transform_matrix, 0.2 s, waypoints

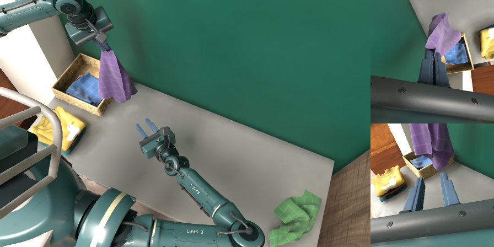R 407 -109 984, 52 82 -23, 85 -53 0, 28. L 490 43 1223, 25 -10 -96, -74 63 -25, 2. Base. Camera -15 -396 1911, 46 15 -88, 39 -92 5
right matrix: 0.125 0.847 0.516 0.407 0.196 -0.531 0.824 -0.109 0.973 -0.002 -0.232 0.984; gripper: 0.028
left matrix: -0.628 -0.737 0.247 0.490 -0.773 0.626 -0.098 0.043 -0.082 -0.253 -0.964 1.223; gripper: 0.002
base: 0.000 0.000 0.000

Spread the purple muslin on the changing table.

right matrix: 0.126 0.835 0.536 0.418 0.193 -0.550 0.812 -0.090 0.973 0.002 -0.231 0.982; gripper: 0.026
left matrix: -0.628 -0.738 0.247 0.489 -0.774 0.626 -0.098 0.043 -0.082 -0.253 -0.964 1.223; gripper: 0.000
